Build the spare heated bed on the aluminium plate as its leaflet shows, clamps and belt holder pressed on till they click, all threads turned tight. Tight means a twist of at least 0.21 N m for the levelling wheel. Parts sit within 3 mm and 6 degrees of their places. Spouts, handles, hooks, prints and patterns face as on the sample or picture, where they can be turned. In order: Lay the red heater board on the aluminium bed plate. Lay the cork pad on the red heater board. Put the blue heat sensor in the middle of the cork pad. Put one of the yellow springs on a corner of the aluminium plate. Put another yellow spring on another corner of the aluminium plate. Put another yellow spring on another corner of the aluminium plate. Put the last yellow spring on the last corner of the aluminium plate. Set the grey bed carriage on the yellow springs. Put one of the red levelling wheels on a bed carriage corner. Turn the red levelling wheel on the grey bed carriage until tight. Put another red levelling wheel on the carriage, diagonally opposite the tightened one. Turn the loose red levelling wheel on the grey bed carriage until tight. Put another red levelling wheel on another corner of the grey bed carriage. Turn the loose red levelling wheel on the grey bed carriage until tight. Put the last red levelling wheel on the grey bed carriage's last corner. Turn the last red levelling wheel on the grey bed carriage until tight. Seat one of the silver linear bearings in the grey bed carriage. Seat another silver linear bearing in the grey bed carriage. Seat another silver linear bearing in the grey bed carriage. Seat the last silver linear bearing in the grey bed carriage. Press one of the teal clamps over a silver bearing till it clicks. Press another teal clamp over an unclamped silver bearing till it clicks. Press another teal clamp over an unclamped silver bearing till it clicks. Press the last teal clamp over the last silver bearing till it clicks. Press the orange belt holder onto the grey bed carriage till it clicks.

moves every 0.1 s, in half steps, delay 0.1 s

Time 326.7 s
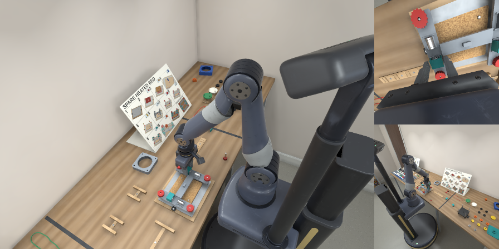C544 R489722399500600500451500413038e533593383

R501484502
R503472508500496500506
R511466526500484500500
R521466550500472500500
R530478576502458499500
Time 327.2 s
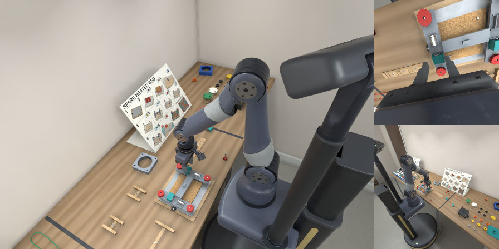C544 R489717401500600500456500410044e538592382

R536490593502448499500
R538496599502444499500
R540500600502442499500
R541500602501442497500
R541500602501444497500
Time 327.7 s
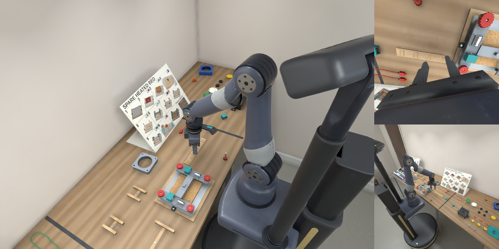C544 R498713425500600500502500400044e542592388

R538502599502444499500
R538502599502442499500
R539500601502442499500
R540502600502444499500
R539508597502446499500
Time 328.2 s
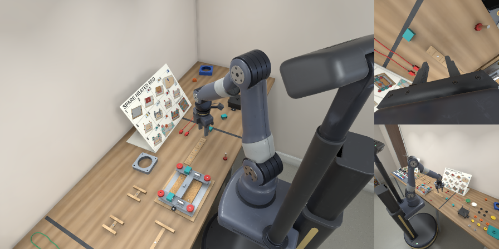C544 R509713452500600500553500415044e541595401

R535516590502448499500
R528530571500458500500
R519540550502470499500
R509542527502484499500
R503534508
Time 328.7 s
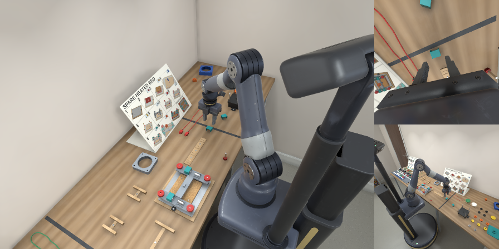C544 R517720473499600499583500444044e540602417

R502520499
hold
R500500500
hold
hold
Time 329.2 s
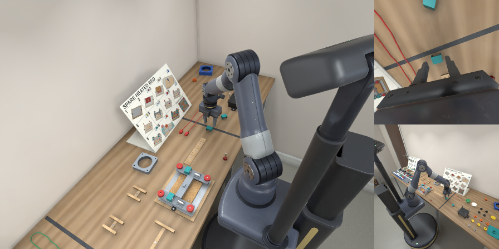C544 R518724474500600500584500446044e539604420

R499510496
R498520494
R496530495
R496534495
R499528496
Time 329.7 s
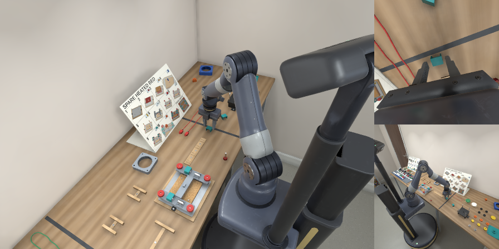C544 R517730474500600500584500446044e538606422

R499518498
R499508498
hold
R502500499
R502500499500502500460
R502500499500502500460
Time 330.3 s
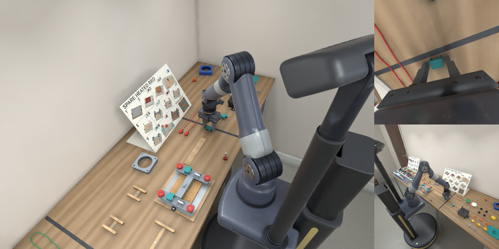C544 R517733473500600500584500446044e537608425

R500498500500500500460
R500498500500500500467
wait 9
R501500497
hold
hold
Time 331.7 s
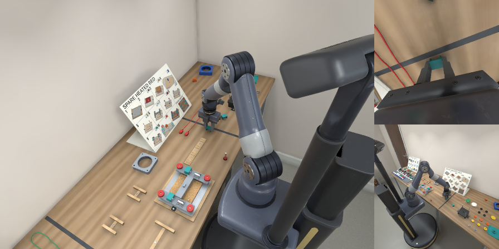C544 R517733473500600500583500445029e537608425

hold
R501482497
R501460497
R500432494500502500500
R497414486500506500500
R490422459500520500500
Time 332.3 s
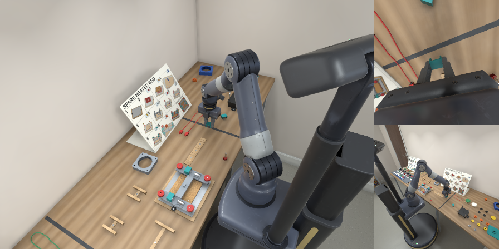C544 R517722472500600500583500444029e539604419

R485440431500536500500
R482464409498548501500
R477484396498556501500
R476496392498558501500
R478500391498558501500
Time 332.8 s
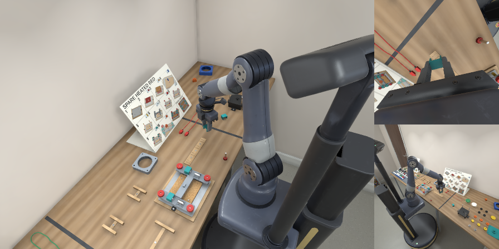C544 R512711451500600500554500416029e543595400

R478500391498558501500
R476500392498558501500
R476500392499558503500
R476500392499558503500
R476502392498558501500
